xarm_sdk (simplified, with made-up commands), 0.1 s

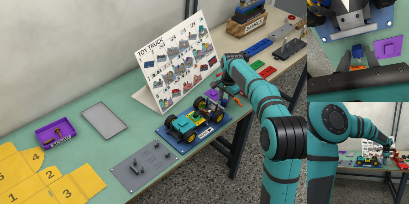R 733 -308 32, 0 0 -100, 98 21 0, 38. Camera -89 504 1098, 64 -33 -70, -47 -88 -1
arm.set_servo_cartesian([732.9, -307.9, 31.8, -180.0, -0.2, 102.0])
arm.set_gripper_position(291)

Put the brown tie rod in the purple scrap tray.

arm.set_servo_cartesian([732.1, -307.8, 45.6, -180.0, -0.2, 102.0])
